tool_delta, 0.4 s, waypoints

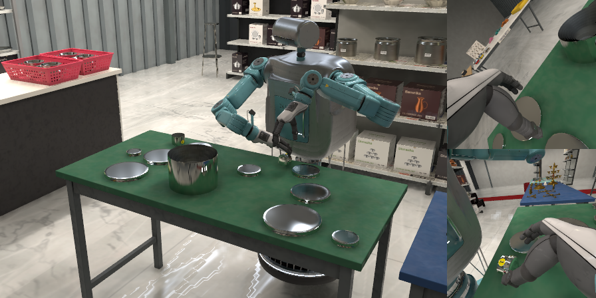R 232 715 1851, 50 68 54, 74 0 -67, 80, tips 15 0 124, 21 94 125, 4 95 125. L 216 575 1570, 1 100 0, 74 0 67, 87, tips 15 4 125, 21 -98 126, 4 -98 125. Base. Camera 803, 0 36 93, 100 1 0

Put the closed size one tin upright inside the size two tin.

R502501501500500500501t500500500i500500500m500499499 L499502499500500500501i500500500m500500500 B498500500
